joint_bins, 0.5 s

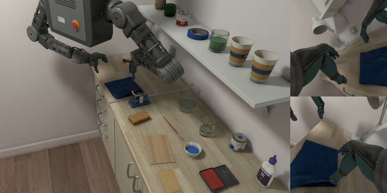R joints 3 55 -58 130 14 -47 25, 287 -106 108, 0 0 -100, 68 73 0, 88, tips 14 -5 124, 21 99 126, 4 98 125, -12 99 122. L joints -7 40 -85 127 -66 -89 94, 205 85 135, 42 3 -91, -91 -7 -42, 79, tips 15 1 124, 22 -94 125, 4 -94 125, -13 -94 122. Torso joints 582. Base. Camera -846 -1006 958, 67 47 -57, 60 -80 6

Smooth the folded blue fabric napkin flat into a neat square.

123 129 133 141 119 115 139 255 129 122 127 128 134 127 129 134 128 127 134 128 124 135 127 142 132 126 121 255 129 134 127 127 121 127 129 122 128 129 121 128 128 128 128 128
